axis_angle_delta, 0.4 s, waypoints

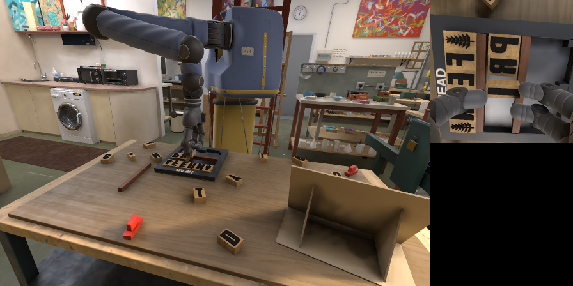R 585 -422 946, 0 0 -100, -88 47 0, 34, tips 0 -30 159, 15 32 161, -15 23 158. Base. Camera 1318 -522 1266, -90 23 -36, 24 97 3

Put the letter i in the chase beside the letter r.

position: 0.0 0.1 -0.8; rotation: -0.51 0.53 -0.68 1.3; gripper: 2.0; thumb: 0.0 0.6 -0.3; index: 0.0 -0.9 -0.4; middle: 0.0 0.0 0.1
base: 0.0 0.0 0.0
